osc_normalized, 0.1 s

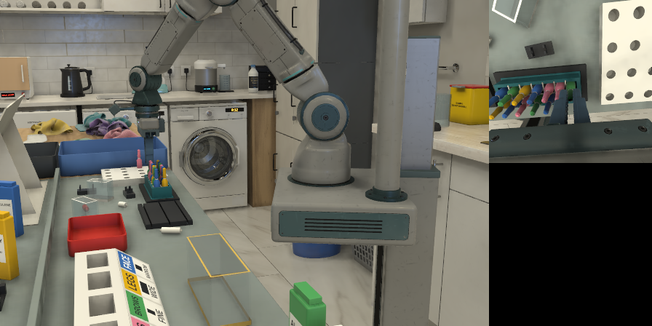R 529 -109 86, 0 -1 -100, 40 -92 1, 8. Base. Camera 110 1258 381, 11 -97 -21, -99 -11 -1

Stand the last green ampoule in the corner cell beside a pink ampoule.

[0.000, 0.000, 0.000, 0.000, 0.000, 0.000, 0.88, 0.000, 0.000, 0.000]
